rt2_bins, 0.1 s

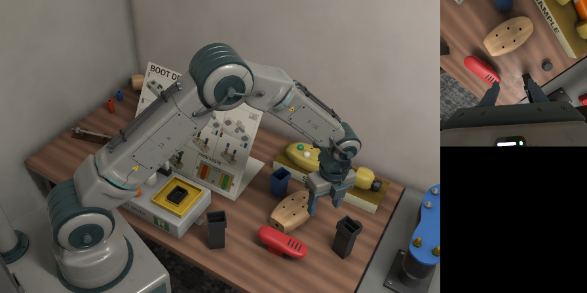R 593 -194 156, -1 1 -100, 95 -30 -1, 62. Base. Camera -86 -606 1059, 46 57 -68, 78 -63 1

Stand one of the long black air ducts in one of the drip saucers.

0 136 117 130 128 130 140 112 128 128 128
